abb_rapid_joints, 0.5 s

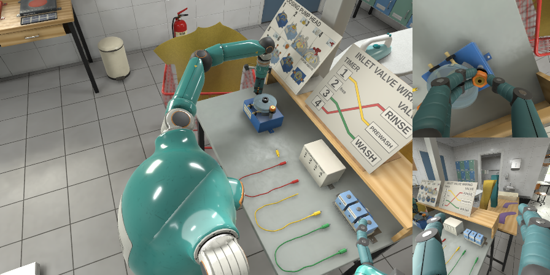R joints 11 63 65 132 99 -66 94, 376 -365 427, 88 47 -7, 48 -88 4, 126, tips 0 -75 146, 12 74 147, -12 74 147. L joints 92 82 -75 66 -80 91 61, 526 507 137, -1 0 -100, 55 83 -1, 16, tips 0 16 145, 12 -15 145, -12 -19 146. Torso joints 457. Base. Camera -79 -435 1050, 21 61 -76, 94 -34 -1
T_ROB_R: MoveAbsJ [10.8,63.4,64.7,132.0,98.7,-65.9,93.8], vmax, fine, tool0;
T_ROB_R: g_MoveTo 126.1;
T_ROB_R: Set_thumb [0.0,-74.9,145.6];
T_ROB_R: Set_index [11.5,73.6,146.7];
T_ROB_R: Set_middle [-11.5,73.6,146.7];
T_ROB_L: MoveAbsJ [91.7,82.5,-75.2,66.4,-79.7,90.6,61.2], vmax, fine, tool0;
T_ROB_L: g_MoveTo 15.9;
T_ROB_L: Set_thumb [0.0,16.1,144.7];
T_ROB_L: Set_index [11.5,-15.1,145.5];
T_ROB_L: Set_middle [-11.5,-18.7,146.3];
Set_torso [457.0];
Set_base [0.0,0.0,0.0];

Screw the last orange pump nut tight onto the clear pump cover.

T_ROB_R: MoveAbsJ [10.8,63.3,64.8,132.0,98.7,-65.9,93.7], vmax, fine, tool0;
T_ROB_L: MoveAbsJ [89.8,82.2,-71.7,66.9,-81.2,91.7,2.8], vmax, fine, tool0;
T_ROB_L: g_MoveTo 0.4;
T_ROB_L: Set_thumb [0.0,-10.9,130.7];
T_ROB_L: Set_index [11.5,2.9,138.5];
T_ROB_L: Set_middle [-11.5,5.3,136.3];
